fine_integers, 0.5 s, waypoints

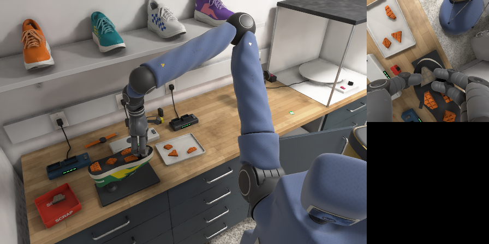R 453 -530 947, 0 0 -100, 23 97 0, 20, tips 0 -23 159, 15 21 161, -15 19 161. Base. Camera 415 306 1680, -13 -79 -59, -98 19 -4
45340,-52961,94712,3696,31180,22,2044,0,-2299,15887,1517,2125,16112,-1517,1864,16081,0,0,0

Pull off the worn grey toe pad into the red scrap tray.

45297,-52934,95826,3683,31142,29,585,0,-1130,15218,1517,931,15470,-1517,869,15517,6,3,0
